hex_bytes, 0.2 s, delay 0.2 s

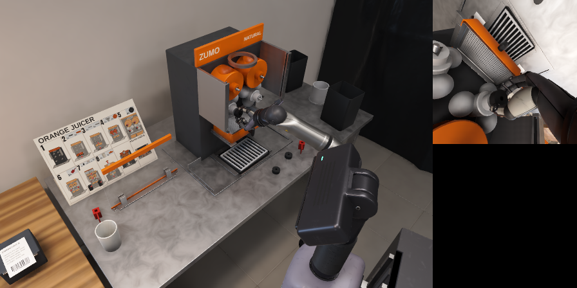R 88 758 1001, -66 0 75, -7 100 -6, 26, tips 14 17 104, 21 55 105, 4 56 105, -9 36 47. Base. Camera 1775, 0 68 74, 100 0 0

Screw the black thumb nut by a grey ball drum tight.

7F67F77FB8097FED1DDBD800800800800800800800800800800800800800800800
